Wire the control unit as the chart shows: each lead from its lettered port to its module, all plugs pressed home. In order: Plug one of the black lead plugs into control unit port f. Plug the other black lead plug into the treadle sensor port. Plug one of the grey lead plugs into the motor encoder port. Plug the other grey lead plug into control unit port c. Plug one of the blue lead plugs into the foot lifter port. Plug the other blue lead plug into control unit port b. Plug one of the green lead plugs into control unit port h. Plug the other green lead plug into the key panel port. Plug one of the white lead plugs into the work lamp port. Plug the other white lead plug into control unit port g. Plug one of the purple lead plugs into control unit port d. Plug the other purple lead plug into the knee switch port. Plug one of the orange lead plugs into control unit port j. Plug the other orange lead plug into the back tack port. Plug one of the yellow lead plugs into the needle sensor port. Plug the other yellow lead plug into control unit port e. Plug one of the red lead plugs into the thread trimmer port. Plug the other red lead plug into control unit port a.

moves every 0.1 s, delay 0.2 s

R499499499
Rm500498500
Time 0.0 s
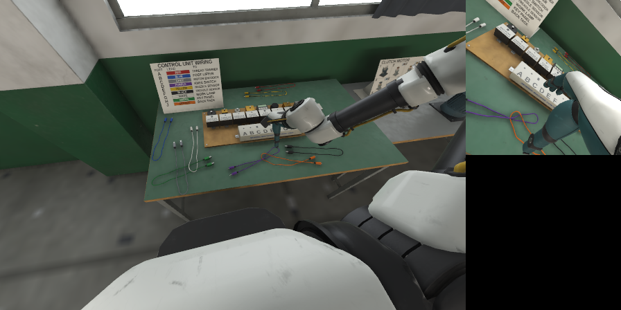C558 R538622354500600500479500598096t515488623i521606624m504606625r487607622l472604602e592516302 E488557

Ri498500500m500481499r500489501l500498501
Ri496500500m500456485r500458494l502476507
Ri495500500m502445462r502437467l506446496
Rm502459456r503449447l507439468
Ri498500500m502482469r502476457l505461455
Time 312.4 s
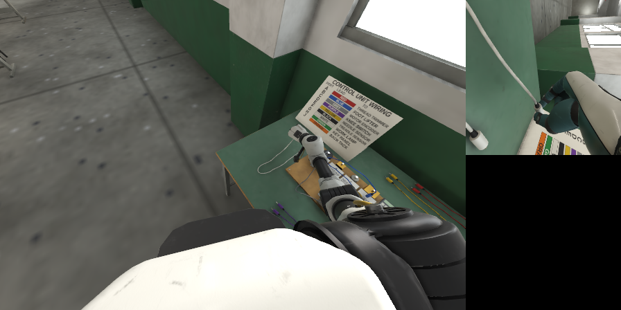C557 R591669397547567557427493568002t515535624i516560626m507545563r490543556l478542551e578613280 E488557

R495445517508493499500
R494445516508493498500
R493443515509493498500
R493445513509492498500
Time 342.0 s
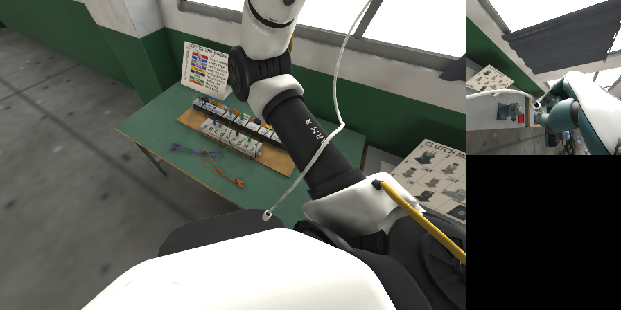C557 R567496312552578464579473555001t515536625i515560626m507544564r490543557l478541552e510540323 E488557

hold
hold
hold
hold
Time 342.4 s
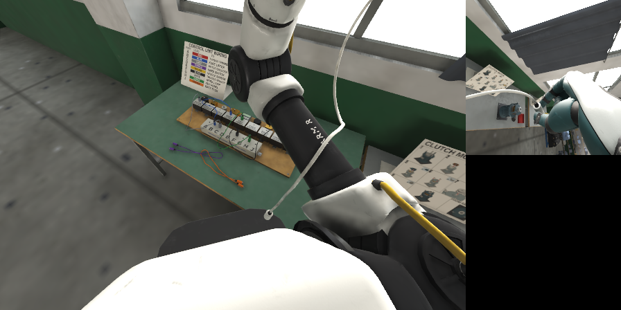C557 R567496312552578464579473555001t515536625i515560626m507544564r490543557l478541552e510540323 E488557

hold
hold
hold
hold
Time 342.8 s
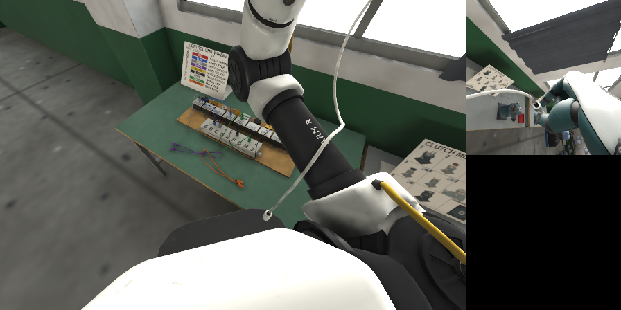C557 R567496312552578464579473555001t515536625i515560626m507544564r490543557l478541552e510540323 E488557

hold
hold
hold
hold
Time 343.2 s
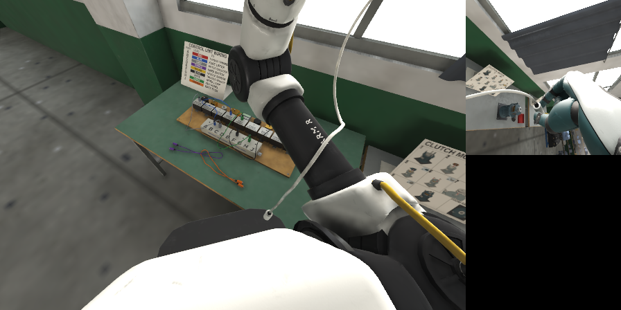C557 R567496312552578464579473555001t515536625i515560626m507544564r490543557l478541552e510540323 E488557

hold
hold
hold
hold
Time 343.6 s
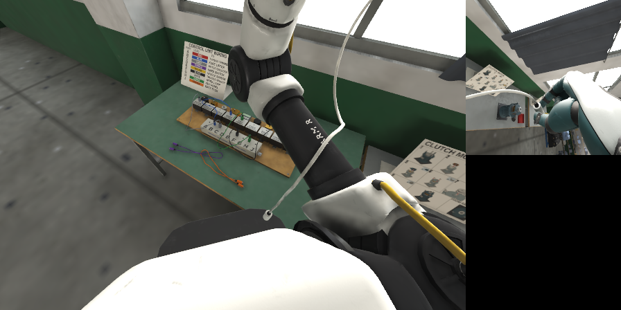C557 R567496312552578464579473555001t515536625i515560626m507544564r490543557l478541552e510540323 E488557

hold
hold
hold
hold
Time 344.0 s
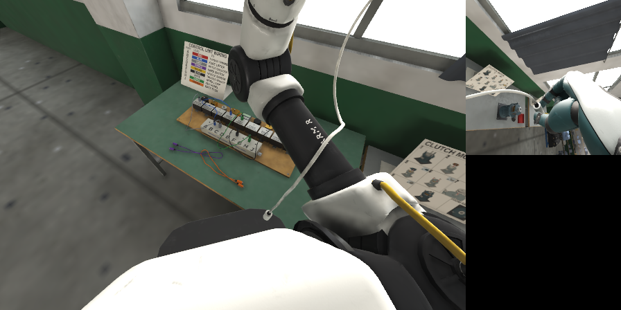C557 R567496312552578464579473555001t515536625i515560626m507544564r490543557l478541552e510540323 E488557

hold
hold
hold
hold
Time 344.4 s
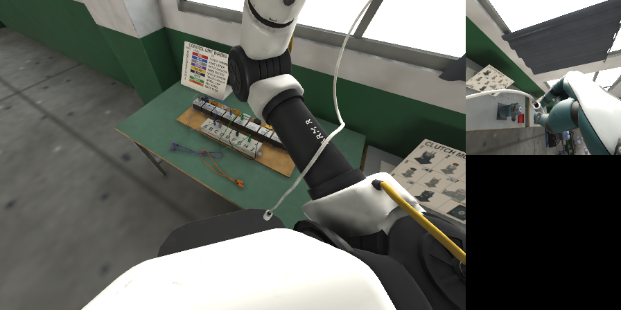C557 R567496312552578464579473555001t515536625i515560626m507544564r490543557l478541552e510540323 E488557

hold
hold
hold
hold
